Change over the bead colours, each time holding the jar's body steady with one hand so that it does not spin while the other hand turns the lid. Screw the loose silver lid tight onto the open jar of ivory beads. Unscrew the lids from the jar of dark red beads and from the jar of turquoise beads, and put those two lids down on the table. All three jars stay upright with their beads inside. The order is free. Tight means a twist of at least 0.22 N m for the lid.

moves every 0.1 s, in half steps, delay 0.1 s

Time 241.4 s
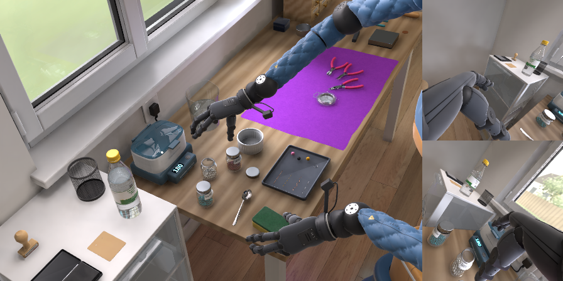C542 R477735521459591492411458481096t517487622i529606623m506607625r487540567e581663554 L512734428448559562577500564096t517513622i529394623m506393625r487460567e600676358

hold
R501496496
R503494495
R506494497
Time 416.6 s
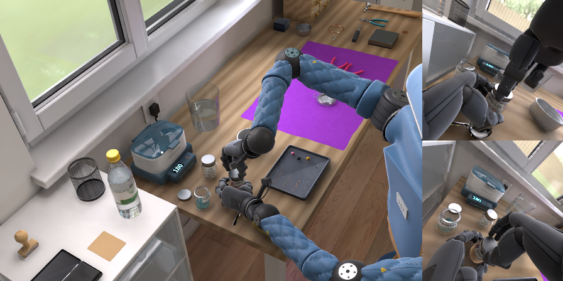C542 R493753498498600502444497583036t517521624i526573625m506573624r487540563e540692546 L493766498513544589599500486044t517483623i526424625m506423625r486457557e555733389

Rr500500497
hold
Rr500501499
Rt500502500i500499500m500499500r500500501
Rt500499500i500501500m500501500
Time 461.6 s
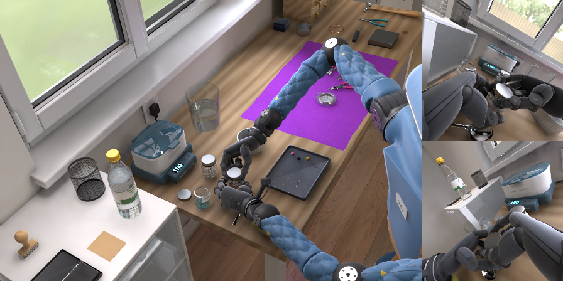C542 R492758498490544411402510516015t519526623i526569624m506545561r486543557e580705576 L491767498510544589599500488043t518484623i526425625m506425624r486457557e555736389

R510492500498490500500
R510492500498486500500
R510492500500486502500
R510492500500486502500
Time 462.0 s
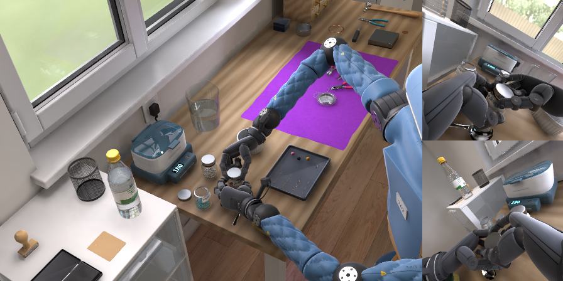C542 R492758498493544410401510513015t519526623i526570624m506545561r486543557e579704576 L491767498510544589599500488043t518484623i526425624m506425624r486457557e555736389

R510492500500484500500
R508492498500484500500 Lt504443473i499528492m499524493
R508492498500486500500
R510492498500486500500
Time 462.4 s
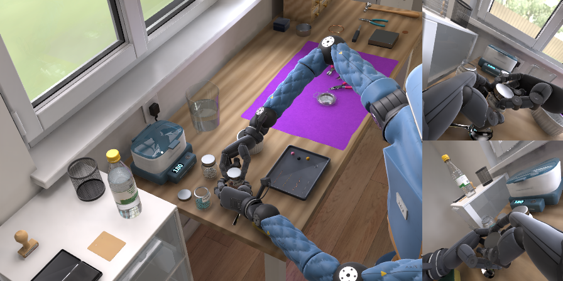C542 R492758498499544410401510506015t519526623i526570624m506545561r486543557e577702575 L491767498510543589599500489043t518484624i526425624m506425624r486457557e556736389

R510492498500486502500
R510492498500486500500
hold
Rt505548473i496451470
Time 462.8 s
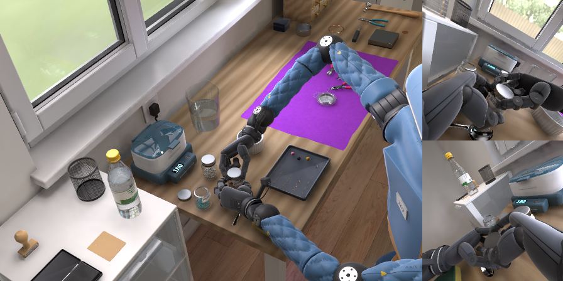C542 R493758498503544410401510501015t519526623i526570624m506545561r486543557e575701574 L491767498510544589599500489043t518485624i526425624m506425624r486457557e556736389

hold
hold
R508492498498488500500
R508492498498484500500
R508492498500484500500
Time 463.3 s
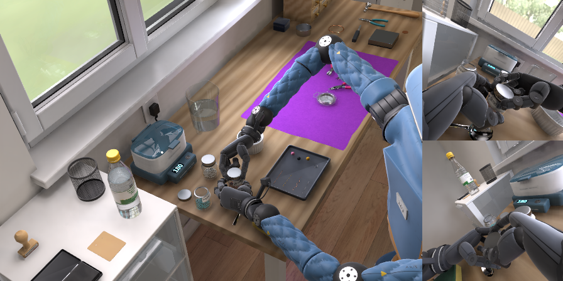C542 R493758498506544410401510499015t519526623i526570624m506545561r486543557e575701574 L491767498510543589599500489043t517485624i526425624m506425624r486457557e556736389

R508492498500484502500
R508492498500484502500
R508492498500486500500
R506492499500488500500
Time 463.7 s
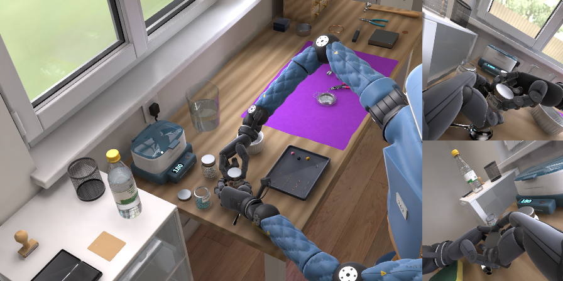C542 R493758498512544411401510491015t518526623i526570624m506545561r486543557e572699573 L491767498511543589599500488043t516484623i526425624m506425624r486457557e555736389

R506492499500490500500
R506492499500492500500 Lt505444473i499528492m499525492
R504494499500492500500
R504494499 Li499528492m499526491
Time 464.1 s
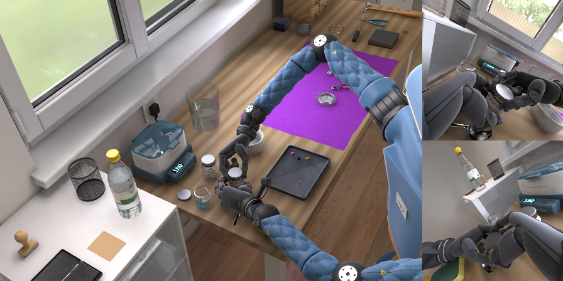C542 R493758498517544412401510486015t517526623i526570624m506546562r486543557e570698572 L492766498511543589599500487043t515484623i526425625m506424625r486457557e555735389

hold
hold
hold
hold
